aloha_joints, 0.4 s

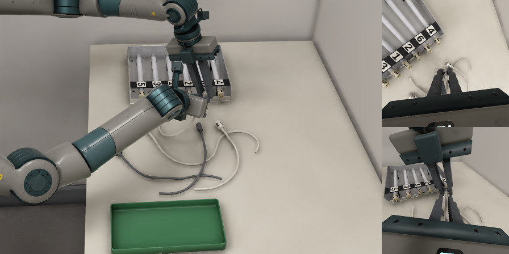R joints 55 -15 -38 51 -129 51 -34, 785 292 108, 36 77 -53, 91 -41 2, 17. L joints 68 37 -57 73 -117 84 96, 801 326 106, 31 -9 -95, 87 -36 32, 18. Torso joints 699. Camera 723 -1000 1102, 2 76 -65, 100 1 5
[1.186, 0.647, -0.995, 1.268, -2.041, 1.458, 1.668, 0.14, 0.962, -0.257, -0.657, 0.895, -2.254, 0.892, -0.591, 0.13, 0.699]

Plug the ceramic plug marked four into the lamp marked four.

[1.304, 0.506, -1.075, 1.002, -1.950, 1.738, 1.552, 0.00, 0.887, -0.190, -0.740, 1.109, -2.334, 0.916, -0.396, 0.13, 0.699]
